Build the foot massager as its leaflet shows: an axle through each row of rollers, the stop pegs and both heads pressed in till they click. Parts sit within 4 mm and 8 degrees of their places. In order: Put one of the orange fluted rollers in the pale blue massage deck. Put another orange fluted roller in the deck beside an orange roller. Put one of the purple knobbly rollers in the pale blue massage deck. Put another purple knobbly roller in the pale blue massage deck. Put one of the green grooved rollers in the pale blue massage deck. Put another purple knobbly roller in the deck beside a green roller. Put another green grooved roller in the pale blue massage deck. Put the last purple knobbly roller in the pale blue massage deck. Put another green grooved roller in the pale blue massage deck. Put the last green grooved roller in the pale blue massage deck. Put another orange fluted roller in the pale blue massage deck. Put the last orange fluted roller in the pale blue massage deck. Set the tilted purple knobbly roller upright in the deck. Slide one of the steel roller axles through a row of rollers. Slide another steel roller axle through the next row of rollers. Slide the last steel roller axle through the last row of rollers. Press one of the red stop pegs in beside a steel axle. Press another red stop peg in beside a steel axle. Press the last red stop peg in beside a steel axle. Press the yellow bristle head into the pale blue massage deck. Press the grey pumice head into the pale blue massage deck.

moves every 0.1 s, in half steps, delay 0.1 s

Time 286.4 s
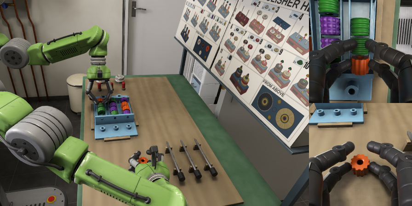C533 R503635372478540589597500524016t518485647i518517647m482522648r482478647e447583335 L454630442508594467403500476010t518513645i518488645m482479647r482520647e375588451

Rt500503498i500496498m500490497r500507497 Le504518499
Rt500502499r500508498
Rr500507498
hold
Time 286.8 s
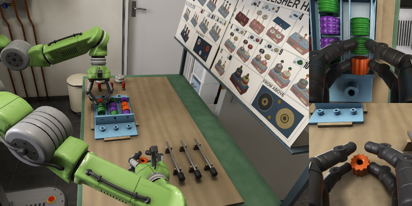C533 R503635372478540589597500524010t518487645i518513645m482520647r482477647e447583335 L454630442508594466403499475010t518513645i518488645m482480647r482520647e375590451

hold
hold
hold
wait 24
R495494509483500496500t500502499i500497499m500489497r500510497 Lt500502501i500498501m500507498r500493498
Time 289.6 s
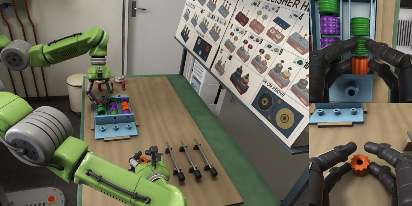C533 R503635372478540589597500524010t518488646i518513645m482520647r482477647e447583335 L454630442508594467403499475010t518513645i518488645m482479647r482520647e375590451

R494490513469500492500m500488497r500511497 Lt500506501i500493501m500502499r500498499
R492488517460500489500t500502499 L497498504t500511501i500488501m500496499r500504499
R492488517460500489500 Lt500511501i500488501m500494499r500506499
R494490519460500491500i500499500 L496496503m500494500r500506500
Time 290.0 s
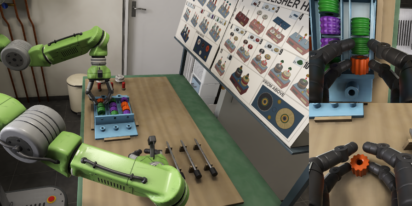C533 R502635374481559578597499524005t518489645i518511644m482519647r482477647e439586342 L454630443508594467403499476025t518521646i518480646m482478647r482522647e375590451

R494494519460500491500 L498490500m500496500r500504500
R494496517460500491500e478514533 L500468500500502498500m500499500
R494498517460500491500 L500448502500504498500e512482502
R494498517462500491500 L505448505499516494500
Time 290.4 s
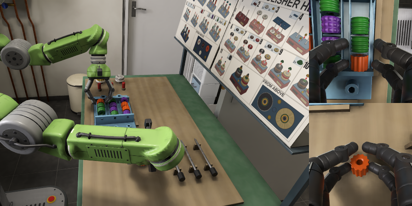C533 R502634377486580558597500524004t518490645i518510644m482519647r482477647e433588349 L454626443508594466403500476036t518526647i518474646m482473646r482527647e376588451

R492500517460498489500 L510462511501530490500t500497500i500502500m500502500r500497500
R492504519460498489500 L510478515500538488500t500498500
R494504519464500491500 L512486517500538488500t500494498i500508498m500508498r500492498
R494504515483500496500 L512494515500538488500t500498500i500503500m500503500r500497500
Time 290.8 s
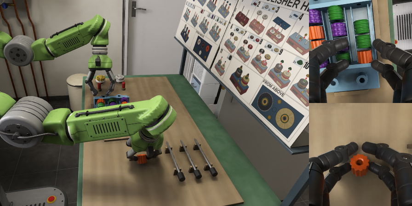C533 R501635380492594534597499525004t518490645i518510644m482519647r482477647e430590355 L456619445508593465400507497032t518524647i518476646m482475646r482524646e380585452

R495502509502500502500 L512494515500538488500t500497499i500504499m500504499r500496499
R497502506513500504500 L512496513500538488500t500501501i500499501m500499501r500501501
R497502504517500504500 L514496512500538488500
R495504507519500504500 L512498513502538488500m500499501
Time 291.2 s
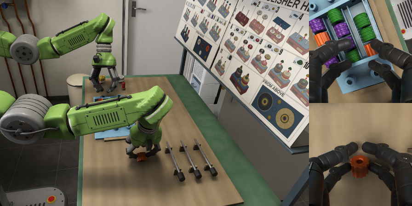C533 R501635382492594534597500524004t518490645i518510644m482519647r482477647e430590355 L459618448506593463404515523027t518522646i518479646m482478646r482521646e385584454

R495504507519500506500 L512498515502538488500
R497506506517500506500 L512498515500538486500
R497506504517500504500 L512498515500538488500e519488508
Re503506494 L512498513500538488500e517486508
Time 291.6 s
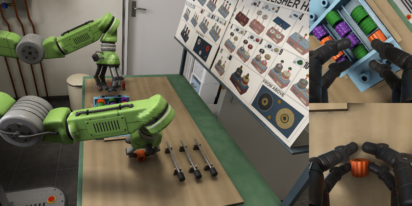C533 R500636383489589544597500524004t518490645i518510644m482519647r482477647e431589353 L462618451504593462416523548028t518522647i518478646m482478647r482522646e389584456

R496498501506500501500 L512496513500538488500e519484508
R496480501e504502499 L510500515500538488500e517490508
R495456505500500500500e504500499 L512498517502538486500e519486508
R484434516496500499500e495472509 L512500515502538486500e517488508
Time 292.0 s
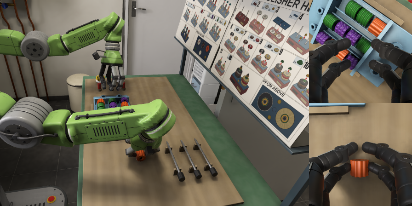C533 R500634384488587548597500524004t518490645i518510644m482519647r482477647e431590353 L464617453501592462432529567028t518522647i518478646m482478647r482522646e392581457

R468428533494500499500 L510496515500538486500
R448446551 L510496515500538488500
R434476565496498501500 L508500515500536488500
R429486574496498501500 L512496513502536488500
